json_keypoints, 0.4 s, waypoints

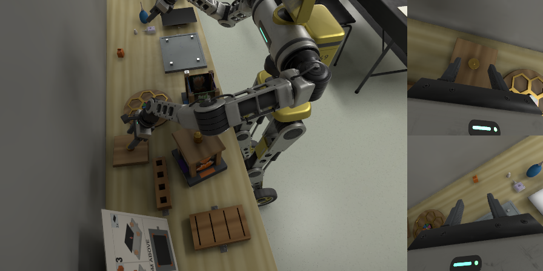R 469 -450 257, 67 -24 -71, -34 -94 0, 54. L 624 87 87, 61 0 -79, 0 -100 0, 62. Base. Camera 442 687 972, -10 -53 -84, -98 19 -1
{"right": {"points": [388.7, -421.3, 341.6, 481.3, -415.1, 256.9, 455.9, -484.9, 256.6]}, "left": {"points": [550.3, 86.9, 181.6, 624.0, 45.9, 86.8, 623.9, 128.2, 86.9]}, "base": [0.0, 0.0, 0.000]}

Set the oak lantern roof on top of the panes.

{"right": {"points": [388.7, -421.3, 341.6, 481.3, -415.0, 256.9, 455.9, -484.9, 256.6]}, "left": {"points": [564.6, 86.1, 128.6, 638.3, 45.1, 33.9, 638.3, 127.4, 33.9]}, "base": [-0.1, 0.0, 0.000]}
